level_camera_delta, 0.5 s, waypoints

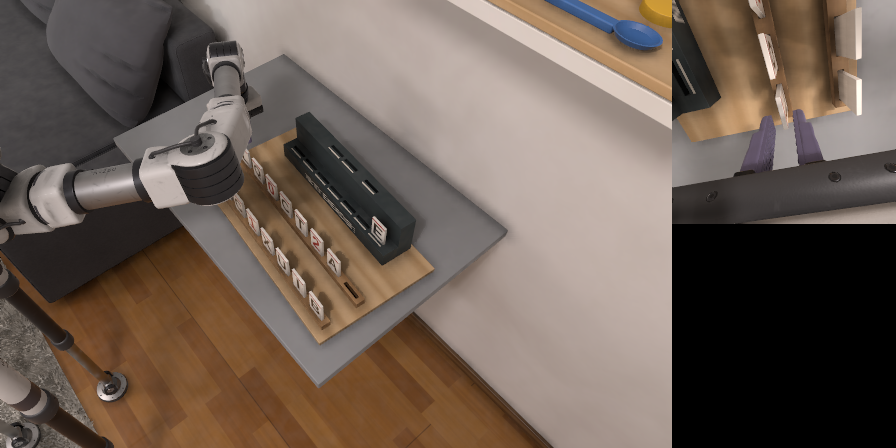R -221 880 892, 0 100 0, -82 0 -58, 21. Base. Camera 987, 0 81 59, 100 0 0

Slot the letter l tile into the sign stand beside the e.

R502526500500500500500 B500500500
